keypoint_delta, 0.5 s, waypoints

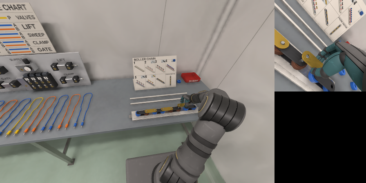R 351 596 496, 0 100 0, -11 0 99, 24, tips 13 18 104, 18 55 105, 4 56 105. Base. Head -8 43. Camera 669, 0 68 73, 100 0 0

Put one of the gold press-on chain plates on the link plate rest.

R493491567477499517518499479t501514497i499490497m500496499 B500500500
